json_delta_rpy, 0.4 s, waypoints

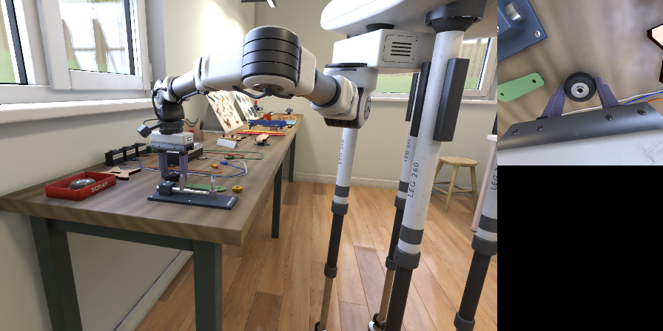R 695 -104 16, 0 1 -100, 81 -59 -1, 54. Base. Camera 673 672 252, -23 -94 -26, -97 24 2

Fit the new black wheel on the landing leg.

{"arm": {"position": {"x": -2.7, "y": 5.2, "z": 52.2}, "rotation": {"roll": 0.0, "pitch": -0.1, "yaw": -3.5}, "grip": 0.40}, "base": {"forward": 0.1, "left": 0.0, "turn_left": 0.0}}
